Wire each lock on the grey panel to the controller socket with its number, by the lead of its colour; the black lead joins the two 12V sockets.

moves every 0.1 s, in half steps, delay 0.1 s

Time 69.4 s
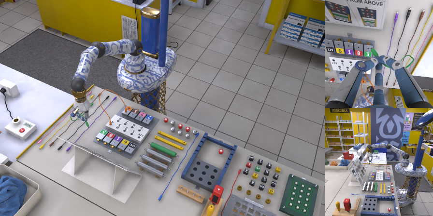C547 R411840542499600499433500574000t500496648i506504649m493504649e422780623

R538506528523440530500
R533510519519440533500
R532514511517440534500
R533518504512442535500
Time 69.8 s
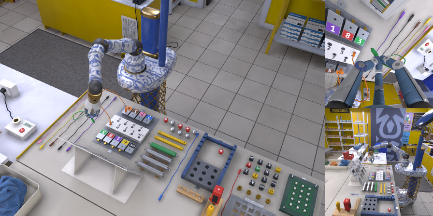C547 R418842548475596510411473538000t500496648i506504649m493504649e427774623

R536526497508440535500
R538536491501440535500
R536552486498446532500
R531576486497458525500
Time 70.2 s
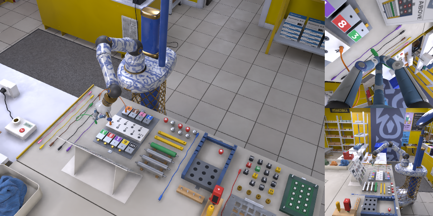C547 R425848546446584495416446493000t500496648i506504649m493504649e434769622

R521588489498472516500
R510580495
R503556499
R500528500
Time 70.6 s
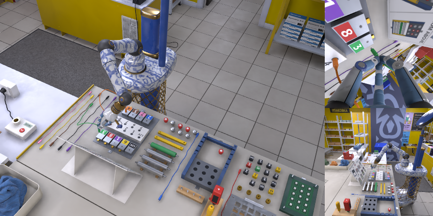C547 R429863544440578485424438480000t500496648i506504649m493504649e435774618

hold
hold
hold
hold
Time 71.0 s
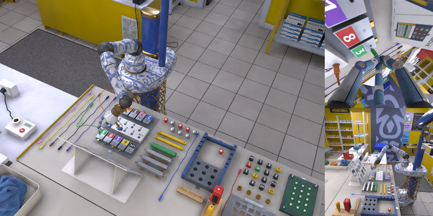C547 R429867544440579485424438480000t500496648i506504649m493504649e435776617

R504498495
R506498491
R505498493
hold
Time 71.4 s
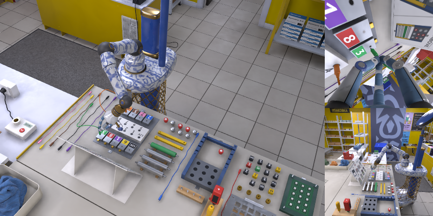C547 R430866543440579485424438480000t500496648i506504649m493504649e436776616

hold
R500500500
hold
R500502500
R502504501
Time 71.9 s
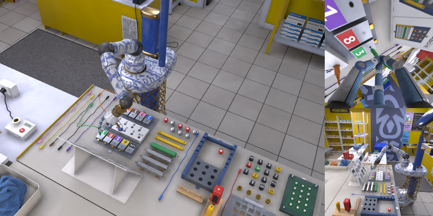C547 R430866543440579485424438480000t500496648i506504649m493504649e436776616

hold
R500502500
hold
hold
R500500500
